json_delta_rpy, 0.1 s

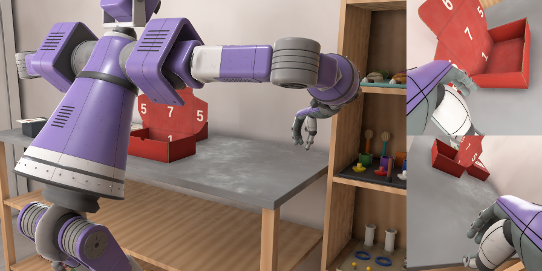R 404 -401 153, 9 15 -99, 52 84 17, 24, tips 15 27 124, 24 67 125, 6 66 125, -10 41 66. L 444 506 177, 0 -2 -100, -62 79 -2, 78, tips 15 0 124, 24 -93 126, 6 -93 125, -10 -41 66. Base. Camera -741 -844 433, 80 56 -21, 58 -82 1

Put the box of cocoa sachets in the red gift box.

{"right": {"grip": 0.24}, "left": {"position": {"x": -6.6, "y": 22.8, "z": 8.4}, "rotation": {"roll": 0.4, "pitch": 0.2, "yaw": 5.7}, "grip": 0.82}}
